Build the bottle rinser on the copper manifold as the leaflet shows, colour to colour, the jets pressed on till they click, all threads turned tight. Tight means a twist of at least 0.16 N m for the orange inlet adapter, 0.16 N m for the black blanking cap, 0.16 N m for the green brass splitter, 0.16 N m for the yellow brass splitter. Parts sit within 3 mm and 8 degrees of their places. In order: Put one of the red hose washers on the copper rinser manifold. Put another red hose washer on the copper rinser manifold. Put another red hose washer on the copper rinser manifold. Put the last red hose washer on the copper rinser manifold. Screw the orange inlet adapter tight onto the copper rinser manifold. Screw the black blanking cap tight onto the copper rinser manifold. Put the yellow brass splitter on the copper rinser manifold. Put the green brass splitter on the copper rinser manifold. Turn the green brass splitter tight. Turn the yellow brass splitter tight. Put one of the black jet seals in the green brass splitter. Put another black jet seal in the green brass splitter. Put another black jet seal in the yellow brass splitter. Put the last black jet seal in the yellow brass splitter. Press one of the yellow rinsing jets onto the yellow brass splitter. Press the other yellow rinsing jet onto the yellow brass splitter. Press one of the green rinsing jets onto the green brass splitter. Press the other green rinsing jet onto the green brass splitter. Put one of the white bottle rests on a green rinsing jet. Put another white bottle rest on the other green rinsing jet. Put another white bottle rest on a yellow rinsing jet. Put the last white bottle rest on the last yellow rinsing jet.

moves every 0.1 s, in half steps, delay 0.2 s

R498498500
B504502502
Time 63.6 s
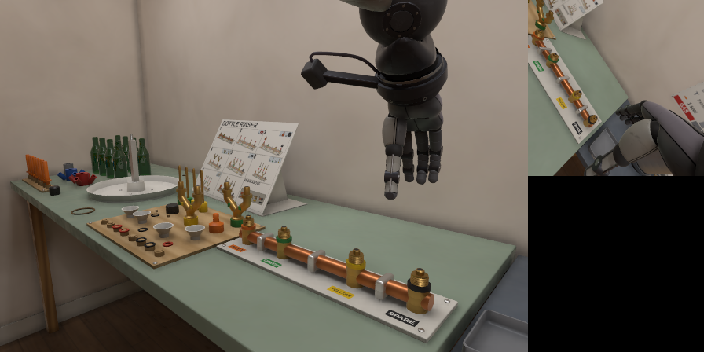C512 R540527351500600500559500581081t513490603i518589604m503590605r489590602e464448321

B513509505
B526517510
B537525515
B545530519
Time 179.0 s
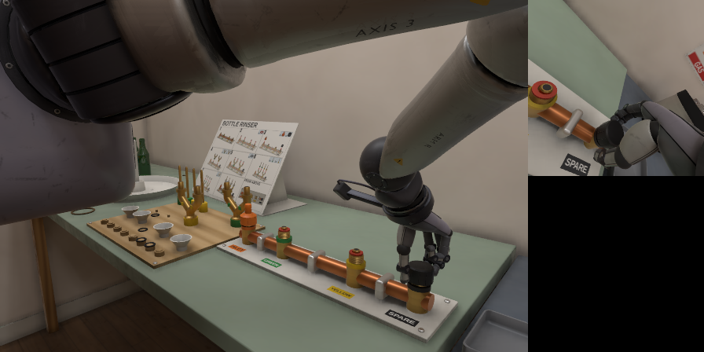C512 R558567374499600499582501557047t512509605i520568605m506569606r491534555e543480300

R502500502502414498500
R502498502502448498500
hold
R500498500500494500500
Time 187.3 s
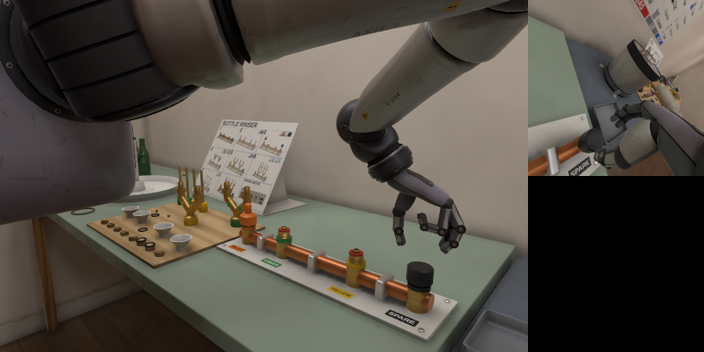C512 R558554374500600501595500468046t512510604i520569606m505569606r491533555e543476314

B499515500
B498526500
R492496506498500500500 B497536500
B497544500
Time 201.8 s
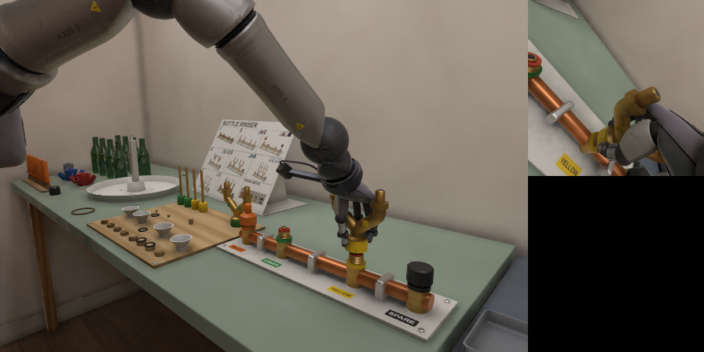C512 R537561395501600497574501567028t513519604i518557605m504562605r490556602e470467358

R498516500
R498512500i498491497m500491497
hold
hold
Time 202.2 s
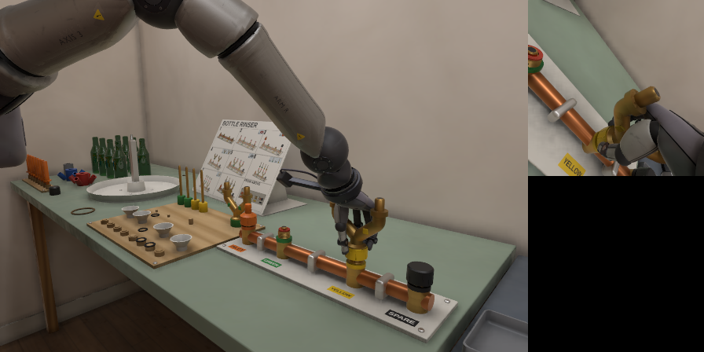C512 R538565395501600497574501567028t513519604i519556605m504562605r490556602e471470358

R498502500
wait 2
Rt501515496i500494498m501493498r500498499
Rt500505499i500498499m500498499r500499500
Rt500499500i500501500m500501500r500501500
R496502500t500498500i500502500m500502500r500502500
Rt500497500i500503500m500503500r500504500
R498502500t500496500i499504500m500504500r500505500
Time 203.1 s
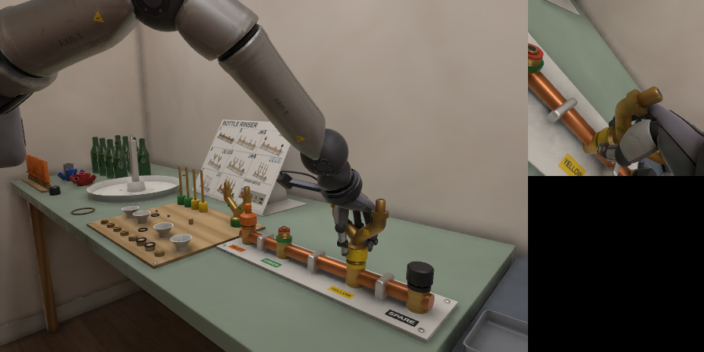C512 R538565395502600498574500567030t513517604i518557605m503562605r489556602e471471358

Rt500492500i499511500m500508500r500513500
Rt500494500m500505500r500510500
Rm501502500
Ri501502500
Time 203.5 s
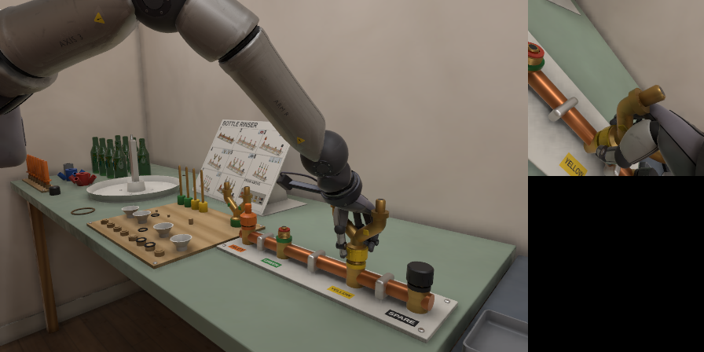C512 R538566395501600497574501567040t513513604i517563605m503567605r489563602e471471358

hold
hold
R498478500
R498454500
R498420502
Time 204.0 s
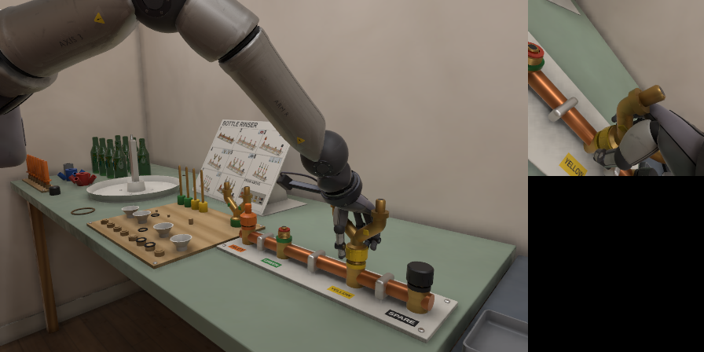C512 R538566395501600498574501567048t513509604i518569605m504570605r489570602e471471358

R496394502
R496374502
R494374506
R473402536
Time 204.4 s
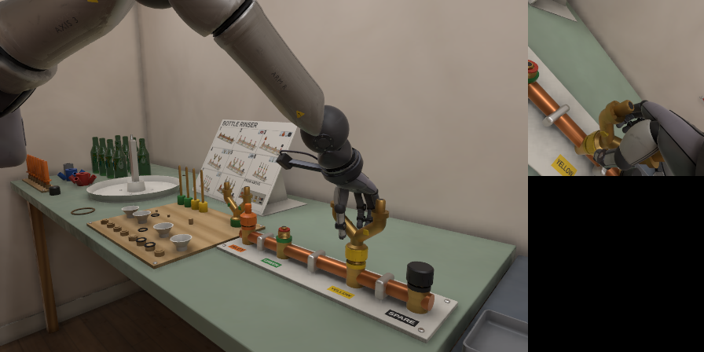C512 R538554395502600498574500567048t513509604i518569605m504570605r489570602e468462359

R449440569
R428476597
R422496609500498502500
R420506611
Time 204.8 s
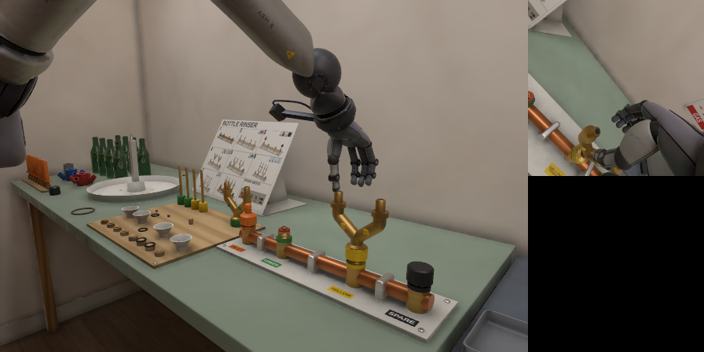C512 R534536401502600498574500567048t513509604i518569605m504570605r489570602e461449363

R420512609502498502500
R418514609502498500500
R418514609502498500500
R418514611502498500500
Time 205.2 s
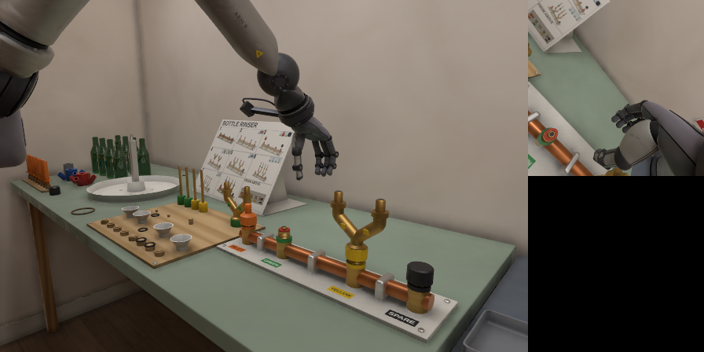C512 R520537420501600498574501568048t513509604i518569605m504570605r489570602e457443375

R418516611
R418518609502498502500
R420518609
R420518609502498500500
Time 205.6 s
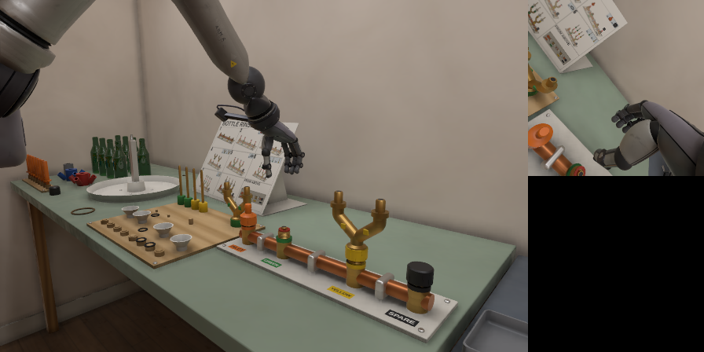C512 R506539440501600499573500568048t513509604i518569605m504570605r489570602e452441390

R420520609502498500500
R422524605
R426528597502498500500
R443530575
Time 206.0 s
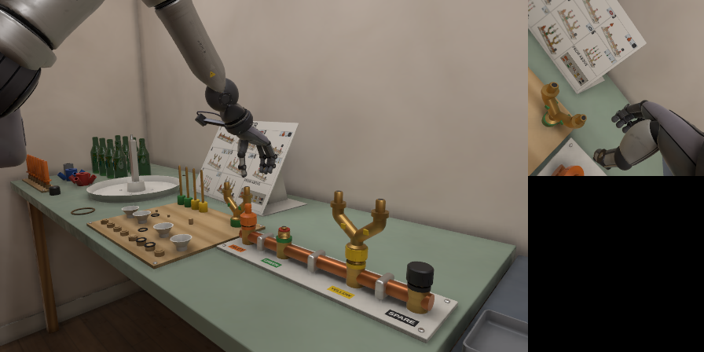C512 R492543460500600499572500569048t513509604i518569605m504570605r489570602e443442407

R461528551
R482520524
R492508510
hold
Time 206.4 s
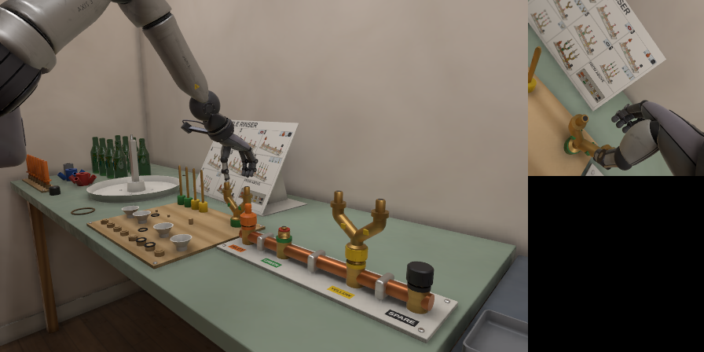C512 R481549474500600500572500570048t513509604i518569605m504570605r489570602e435447420

hold
hold
R500524498
R500550496
R500576498e550550507
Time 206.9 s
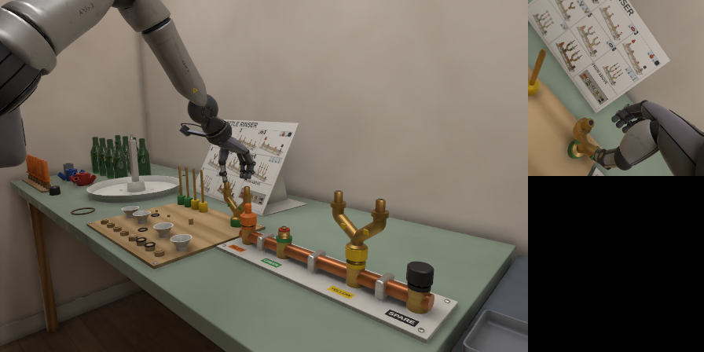C512 R480550475500600500572500570048t513509604i518569605m504570605r489570602e435448422

R500586500
R500594498
R498592498
R498578498
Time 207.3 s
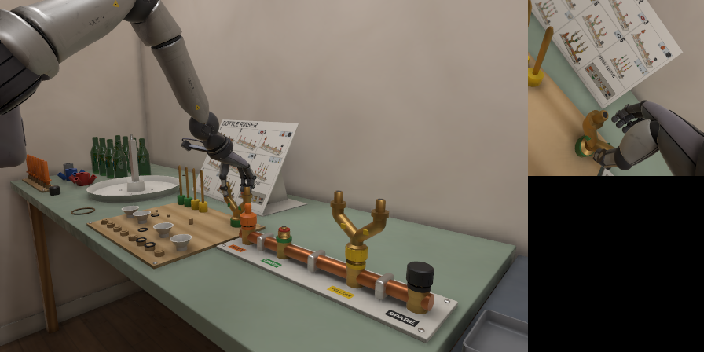C512 R481561475500600500572500570048t513509604i518569605m504570605r489570602e442456423

R498558500
R498532500
hold
hold
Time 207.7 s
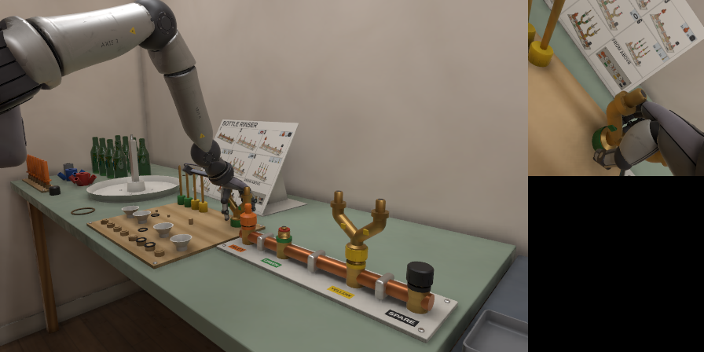C512 R481576475500600500572500570048t513509604i518569605m504570605r489570602e448467425

R498498500
hold
Rt500505500i500495500m500496500r500496500
Rt500506500m500495500r500495500
Ri500495500r500495500
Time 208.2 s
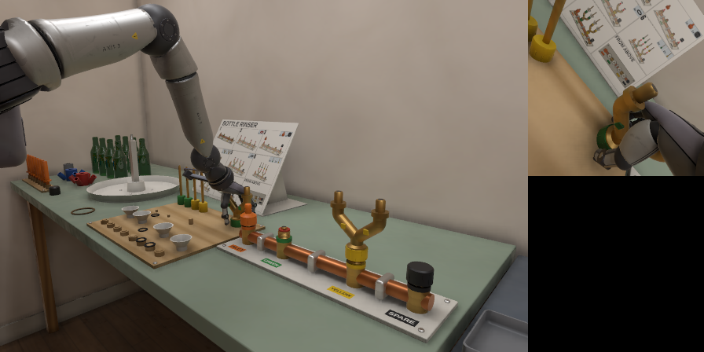C512 R481578475500600500572500570048t513509604i518569605m504569605r489570602e449469425

Rt500504500i500496500m500495500r500495500
Rt500504500i500496500m500495500r500495500
Ri500496500m500495500r500495500
Rt499500500i500496501m499500500r500495500
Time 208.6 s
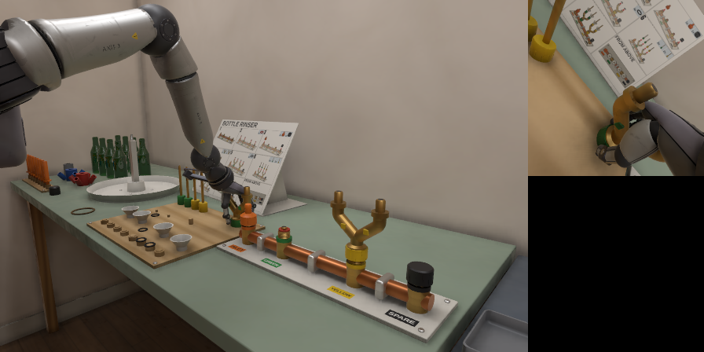C512 R481578475500600500572500570036t513515604i518563605m504564605r489564602e449469425

Rt500499500m500501500r500495500
Rt500501500i500501500m500499500
Rt501509499i500497499m500496499
Rt501515497i499493498m500494499
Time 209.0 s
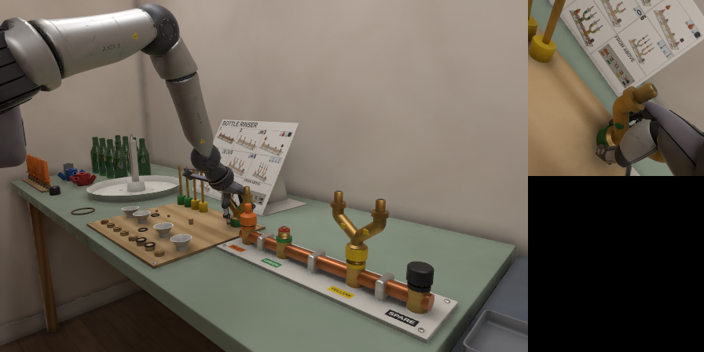C512 R481578475500600500572500570034t513515604i518560606m503563605r489557602e449469425

Rt501512498i499494499m500495499
Rt500512498i499493499
Rt500513497m500494498
Rt500515497i500491498m500493498r500498500
Rm501492498
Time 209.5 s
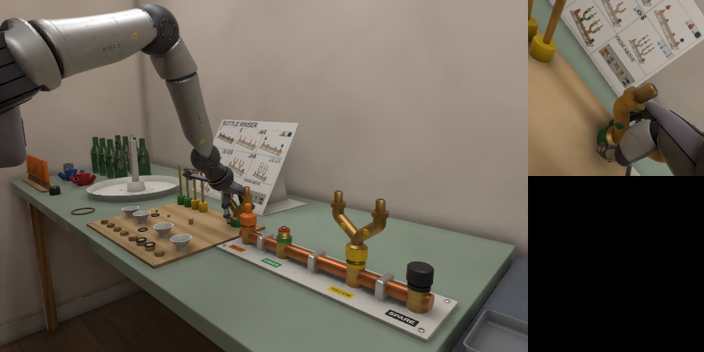C512 R480578475500600500571500570031t513518604i517560605m503562606r489556602e449469425

Rr501497499
hold
R498496500
R498486500
R498474500
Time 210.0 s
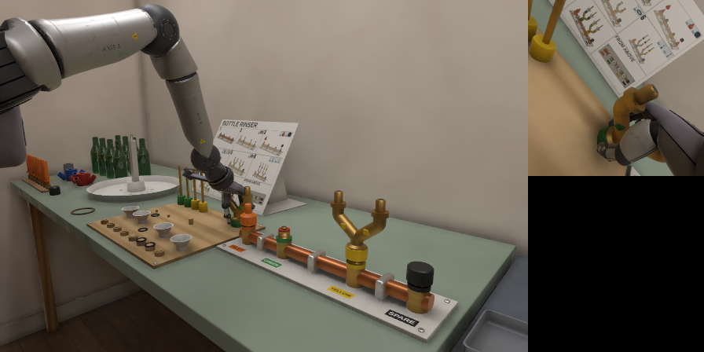C512 R481578475500600500572500570029t514518604i518558605m503562605r490556602e449469425

R498454500t499516496
R500442498t499515496i499494498r500499500
R518436488t499516496i499493498r500498500
R540442475t500518495i499492498
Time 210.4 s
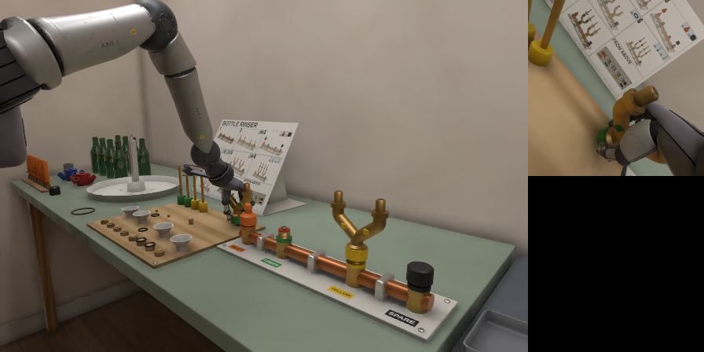C512 R481574475500600500572500570029t513518604i518558605m504561605r490555602e448466425

R565452455t500520495i500491498m500492498r500497499
R577460437t500521494m500491498r500496499
R579468421
R571474409
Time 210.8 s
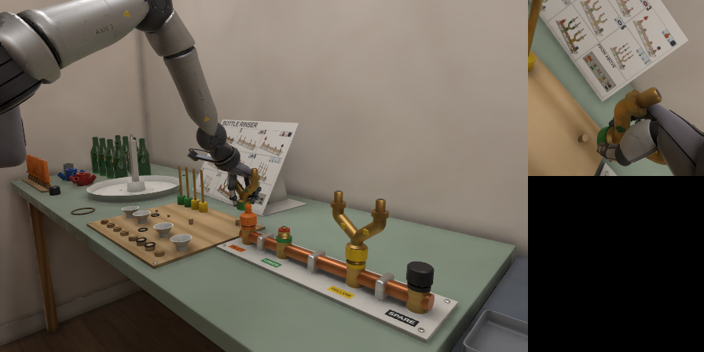C512 R487564471500600500572500570029t513518604i518558605m503562605r489556602e448459419

R562476401
R552478397
R542480393
R534484391
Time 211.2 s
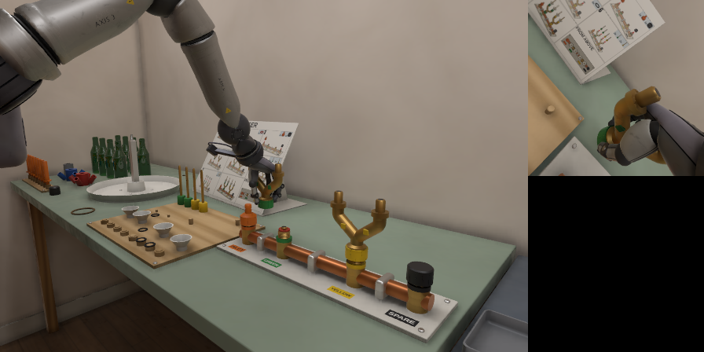C512 R500559456500600500571499570028t513519604i519557605m503562606r489555602e458455404

R524490390498500500500
R514498398
R503508424
R499514450
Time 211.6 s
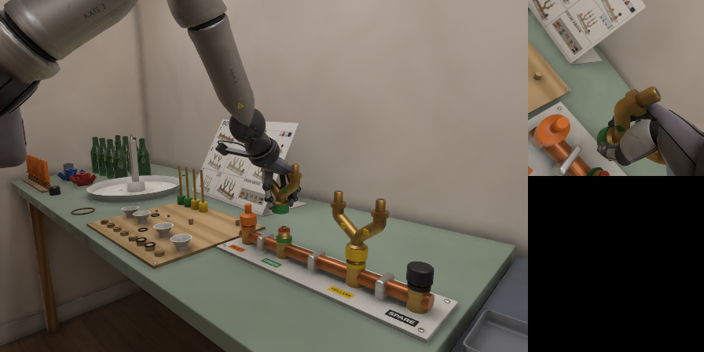C512 R507557436500600500571499570028t513519604i519557605m503562606r489555602e464453385

R498512476
hold
hold
hold
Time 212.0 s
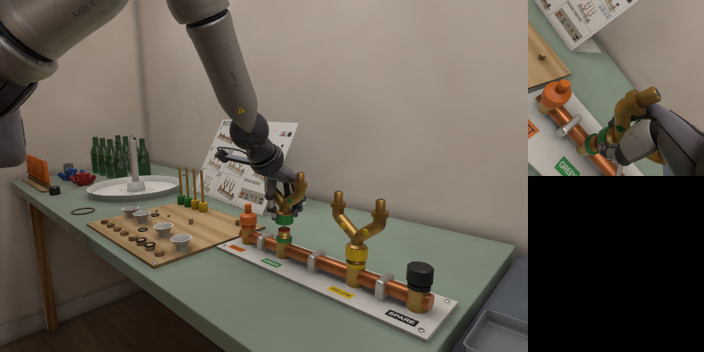C512 R508559425500600500571500570028t513519604i519557605m503562606r489555602e466454375

R496504504498504498500
R496510506494506496500
R496514506494506496500
R496512504
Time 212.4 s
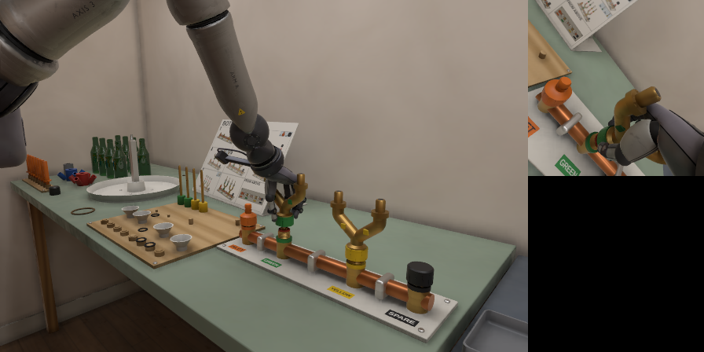C512 R508560425501600500572500570028t513519604i519557605m503562606r489555602e466455375

R498514500
R498518498
R498518500
R498514502
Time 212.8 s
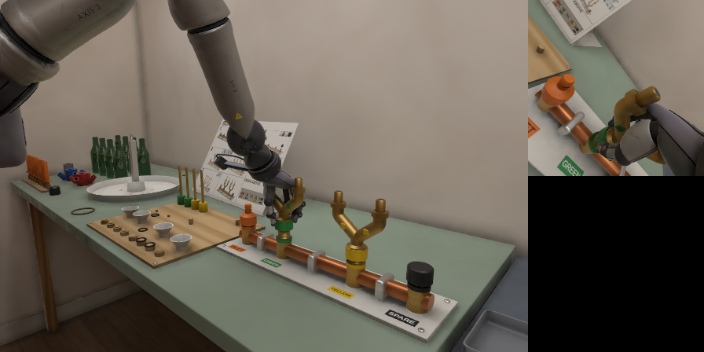C512 R508563426502600497574501568028t513519604i519557605m503562606r489555602e466456380

Rt499520494i498492498m501490497r501495498
R498504500
hold
R498504500500500500500
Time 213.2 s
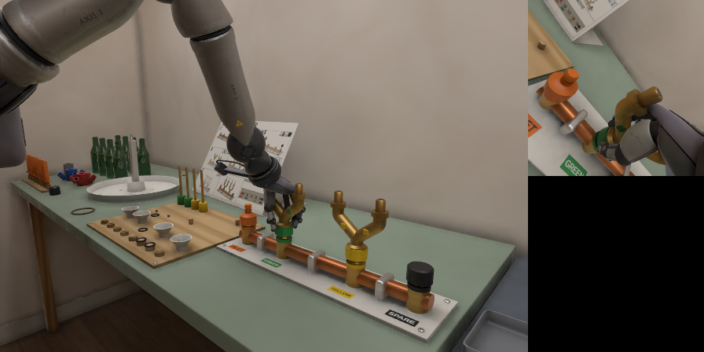C512 R508565426502600497574500568028t513519604i518557605m503562606r489555602e467458380

hold
Rt499516496i500494499m501493498r501497499
Rt500506499i500498499m500498499r500499500
Rt500499500i500501500m500501500r500501500
Rt500498500i500502500m500502500r500502500
Rt500497500i500504500m500503500r500504500
Rt500496500i500504500m500504500r500504500
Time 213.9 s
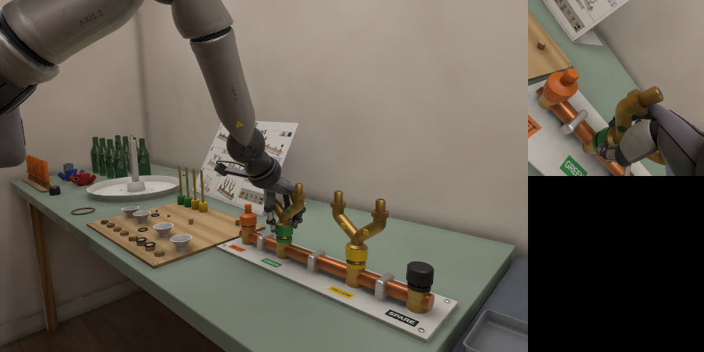C512 R508565426503600497574500568031t513516604i518557605m503562605r489556602e467458379

Rt500492500i499511500m500507500r500512500
Rt500494500m500505500r500511500
R498498500
Rt500499500i500502500
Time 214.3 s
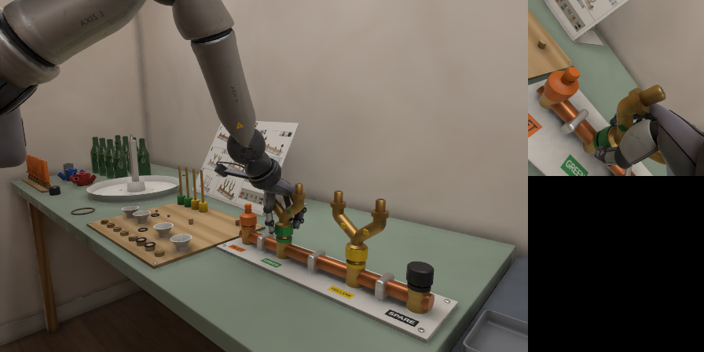C512 R508566426502600497574500568043t513511604i518565605m503568605r489564602e468458379

hold
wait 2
R498478500
R498456500
R498420500
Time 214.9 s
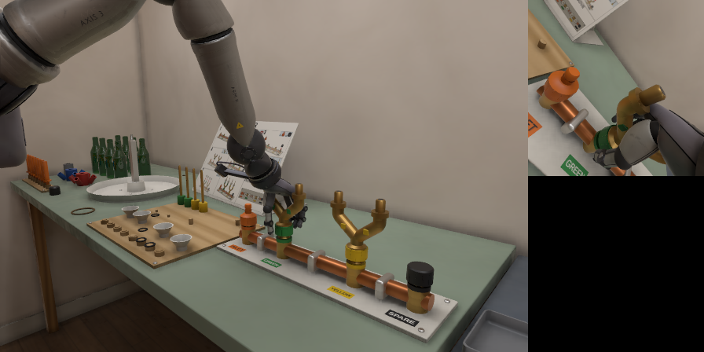C512 R508566426502600497574500568048t513509604i517569605m503570605r489570602e468458379

R496394502
R498374502
R496376500
R498412500
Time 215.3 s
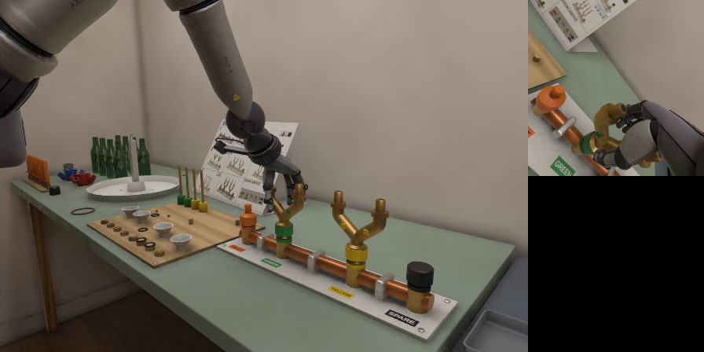C512 R508551426502600497574500568048t513509604i517569605m503570605r489570602e462449379

hold
R500488500
hold
hold
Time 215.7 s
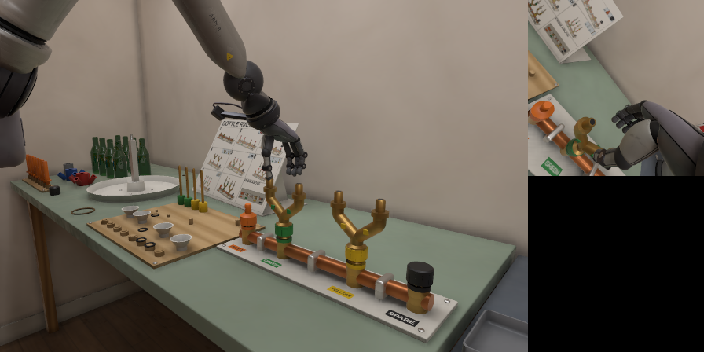C512 R508537426502600497574500568048t513509604i517569605m503570605r489570602e452439379

Ri500501500
Rt513508501i501509500m500504501r501501500
Rt535524495i502524496m500514501r500510500
Rt545544482i504541484m500541494r499523499
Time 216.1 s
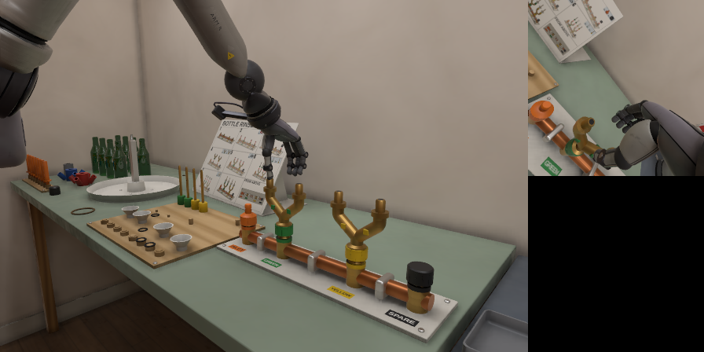C512 R508537426502600497574500568048t513509604i517570605m503570605r489570602e452438379

Rt533557467i504539479m501546487r497537491
Rt498560461i503524484m501538483r496540481
Rt487540472
Rt490517487i501504496m500509492r499509493
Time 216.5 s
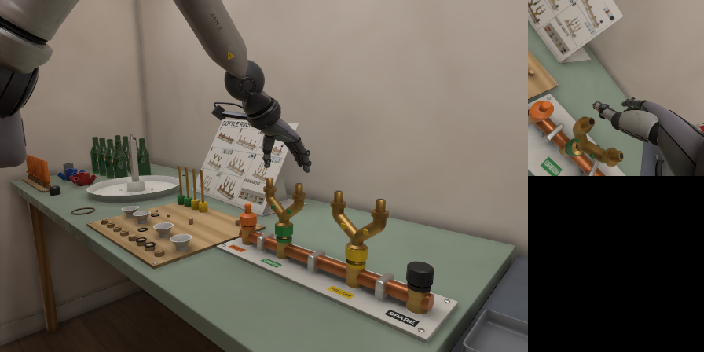C512 R508537426502600497574500568043t563557583i521613589m503613599r487600598e452438379

Rt496502500i497494506m500499501
Rt498488508i492469520m499468515r501481512
Rt490476511i492441523m500427506r503440510
Rt480466506i496432512m501420475r505421481
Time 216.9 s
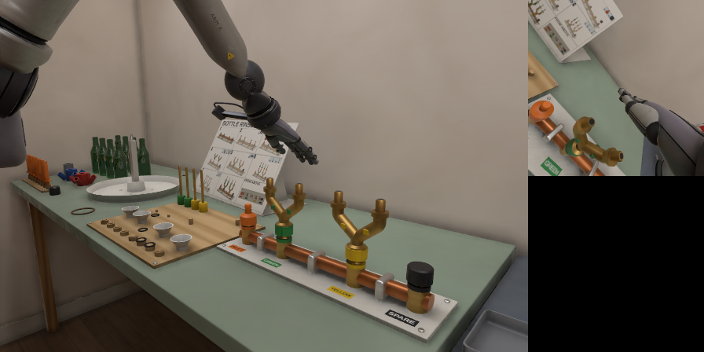C512 R508537426502600497574500568022t550584565i521615588m504623591r486616588e452438379

Rt473463496i499455502m502446460r505439459
Rt480474496i501478497r503474460
Rt489485495i500494499m501497489
Rt496495499i500497499m500499495r500500493
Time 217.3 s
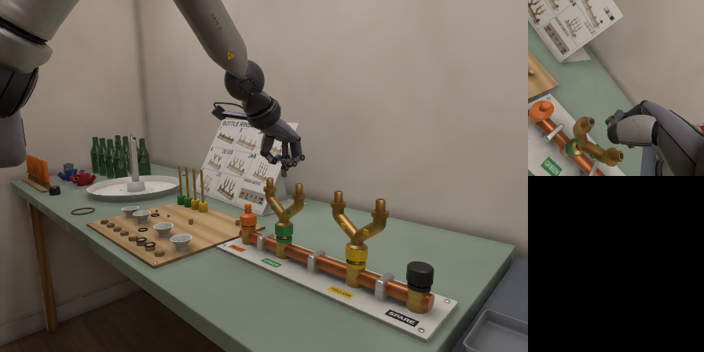C512 R508537426502600497574500568000t526548571i514547606m505538571r491535568e452438379

R500498500t497497498i500496499
R508498496502498500500m500500497r500500499
R522494492502494500500i500497499
R540492485502488502500i500499500
